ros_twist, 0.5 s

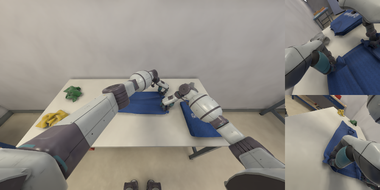R 589 -205 824, -1 3 -100, -1 100 3, 0, tips 21 46 153, 30 64 155, 6 62 153. L 778 -206 824, 0 -3 -100, -1 100 -4, 0, tips 22 -43 154, 31 -64 155, 6 -64 154. Base. Head 0 48. Camera 110 0 1543, 67 0 -74, 0 -100 0

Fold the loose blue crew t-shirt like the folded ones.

right_twist: {linear: {x: 0.000, y: 0.002, z: 0.022}, angular: {x: -0.01, y: 0.00, z: 0.00}}
right_gripper: {position: 0.000}
right_thumb: {thumb_x: 0.000, thumb_y: 0.006, thumb_z: -0.006}
right_index: {index_x: 0.000, index_y: -0.004, index_z: -0.004}
right_middle: {middle_x: 0.000, middle_y: -0.002, middle_z: -0.001}
left_twist: {linear: {x: 0.000, y: 0.003, z: 0.023}, angular: {x: 0.00, y: 0.00, z: 0.00}}
left_gripper: {position: 0.000}
left_thumb: {thumb_x: 0.002, thumb_y: -0.020, thumb_z: -0.013}
left_index: {index_x: -0.002, index_y: 0.014, index_z: -0.009}
left_middle: {middle_x: 0.000, middle_y: 0.006, middle_z: -0.004}
cmd_vel: {linear: {x: 0.000, y: 0.000}, angular: {z: 0.000}}
head: {pan: 0.00, tilt: 0.00}
